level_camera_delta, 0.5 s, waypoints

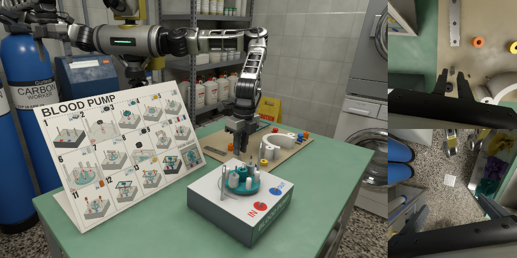R -505 126 918, 0 100 0, 96 0 -29, 110. L 158 387 716, 0 100 0, 80 0 60, 22. Base. Camera 440, 0 40 92, 100 -1 0

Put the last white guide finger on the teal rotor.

R500500500 L500524500500500500500
